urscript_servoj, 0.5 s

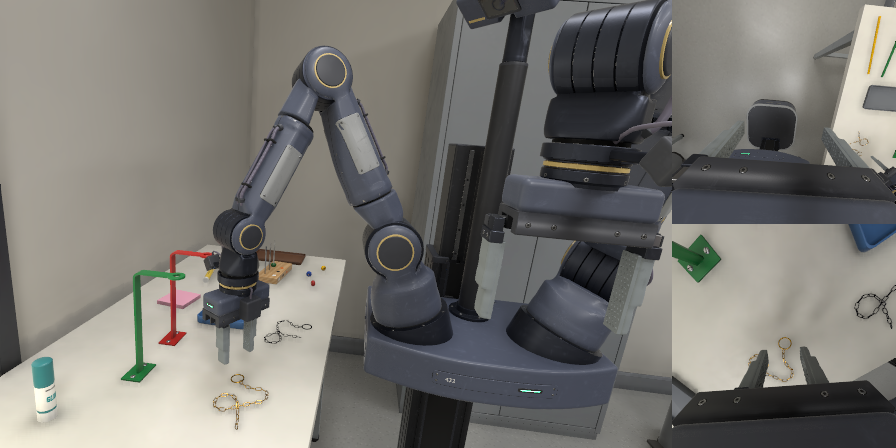R joints 86 9 25 126 -26 31 82, 185 -469 60, 0 0 -100, -85 53 0, 44. L joints -42 41 3 65 -16 88 47, 438 -83 312, 0 0 -100, 0 -100 0, 110. Torso joints 485. Camera 774 -267 450, -97 -7 -23, -9 99 9
servoj([1.4981, 0.1494, 0.4394, 2.2014, -0.4589, 0.5408, 1.4237]) # right
rq_move(152) # right
servoj([-0.7382, 0.7204, 0.0483, 1.1370, -0.2783, 1.5382, 0.8234]) # left
rq_move(0) # left
set_torso([0.485])

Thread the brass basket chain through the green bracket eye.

servoj([1.4743, 0.2619, 0.4076, 2.2079, -0.6399, 0.4533, 1.6818]) # right
servoj([-0.7380, 0.7202, 0.0482, 1.1366, -0.2783, 1.5393, 0.8230]) # left
